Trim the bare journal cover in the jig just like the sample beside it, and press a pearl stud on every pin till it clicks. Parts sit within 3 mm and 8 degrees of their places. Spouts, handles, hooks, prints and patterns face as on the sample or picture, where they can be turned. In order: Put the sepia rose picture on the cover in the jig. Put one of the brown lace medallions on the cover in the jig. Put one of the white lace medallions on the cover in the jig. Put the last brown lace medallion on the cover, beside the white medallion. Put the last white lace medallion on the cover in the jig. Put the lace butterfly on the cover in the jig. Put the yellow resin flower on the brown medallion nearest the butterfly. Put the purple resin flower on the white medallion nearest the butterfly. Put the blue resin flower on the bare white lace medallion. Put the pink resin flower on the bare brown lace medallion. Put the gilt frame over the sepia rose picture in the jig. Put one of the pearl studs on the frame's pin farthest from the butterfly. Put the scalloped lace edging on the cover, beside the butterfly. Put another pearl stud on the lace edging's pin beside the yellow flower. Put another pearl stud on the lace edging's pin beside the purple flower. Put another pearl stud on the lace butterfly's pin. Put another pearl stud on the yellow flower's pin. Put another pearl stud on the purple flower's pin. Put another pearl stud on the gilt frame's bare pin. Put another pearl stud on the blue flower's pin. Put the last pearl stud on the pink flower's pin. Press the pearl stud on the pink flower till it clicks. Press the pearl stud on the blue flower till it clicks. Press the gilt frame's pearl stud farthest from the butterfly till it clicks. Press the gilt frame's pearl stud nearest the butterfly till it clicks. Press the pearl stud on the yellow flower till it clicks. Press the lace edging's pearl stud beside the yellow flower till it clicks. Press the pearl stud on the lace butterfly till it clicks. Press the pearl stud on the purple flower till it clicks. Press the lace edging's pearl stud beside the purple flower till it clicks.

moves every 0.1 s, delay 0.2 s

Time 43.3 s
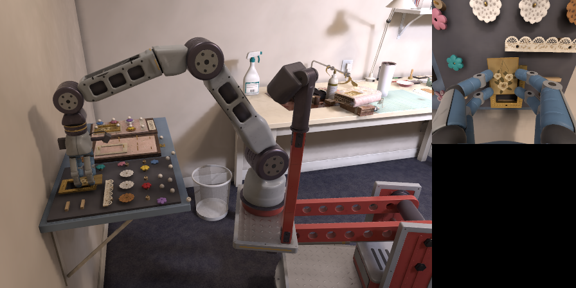C527 R403634457500600500528500404037t518474646i518527646m482527646r482472646e491551483

R500499500
R500496500
R500492500
R500489502
R500487512
R500487524
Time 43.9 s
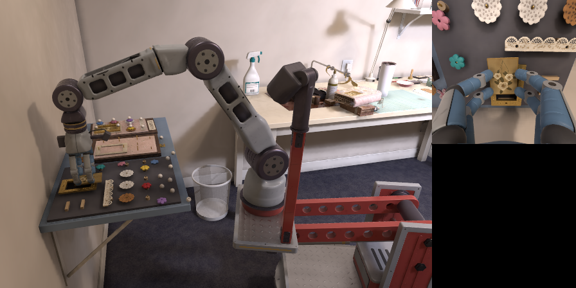C527 R403632457500600500528500404037t518474646i518527646m482527646r482472646e492550483

R500492538500501500500
R501497547
R501499554500501500500
R501500557501501500500
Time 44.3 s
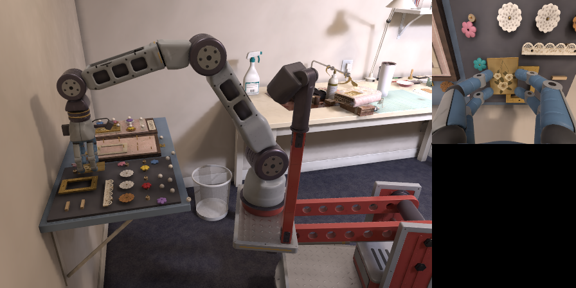C527 R403628469500600500527500404037t518474646i518527646m482527646r482472646e494549487

R501501558501502500500
R500500557
R500500555
R501502550500501500500
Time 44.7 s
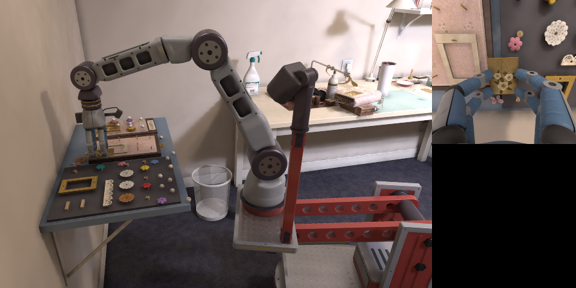C527 R404628493500600500525500403037t518474646i518527646m482527646r482472646e496547495

R501507539
R500511526501501500500
R500511513
R500508504
